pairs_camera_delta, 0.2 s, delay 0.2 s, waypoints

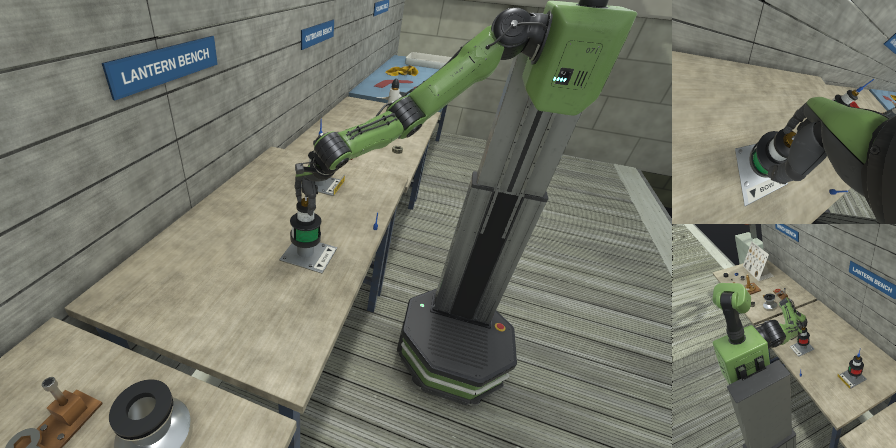R -85 -54 1024, -9 85 53, -45 -50 74, 39, tips 15 11 124, 16 86 125, 6 44 74, -10 40 66. Base. Camera 778, 5 -80 -59

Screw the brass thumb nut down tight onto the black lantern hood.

position x=-3 y=-12 z=+3 rotation rx=+0.3 ry=-0.2 rz=-0.1 grip=-6 thumb thumb_x=+0 thumb_y=+1 thumb_z=+0 index index_x=-1 index_y=-13 index_z=-1 middle middle_x=+0 middle_y=+0 middle_z=+0 ring ring_x=+0 ring_y=+0 ring_z=+0 | base forward=+0 left=+0 turn_left=+0.0
